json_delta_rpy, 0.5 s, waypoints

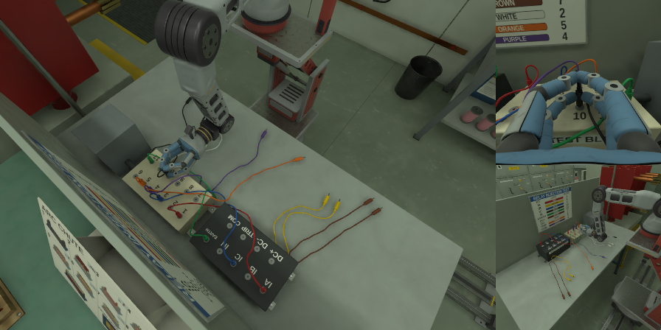R 751 86 114, 100 0 1, 0 -100 -3, 0, tips 18 -6 145, 18 3 146, -18 11 144, -18 -9 144. Base. Camera 862 500 830, -36 -28 -89, -64 77 1

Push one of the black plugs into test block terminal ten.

{"arm": {"position": {"x": -1.4, "y": 0.2, "z": -13.8}, "rotation": {"roll": 0.0, "pitch": 0.3, "yaw": 0.0}, "thumb": {"thumb_x": 0.1, "thumb_y": 32.2, "thumb_z": -23.0}, "index": {"index_x": 0.0, "index_y": -44.7, "index_z": -38.6}, "middle": {"middle_x": 0.0, "middle_y": -42.7, "middle_z": -31.1}, "ring": {"ring_x": 0.0, "ring_y": 42.7, "ring_z": -32.0}}}
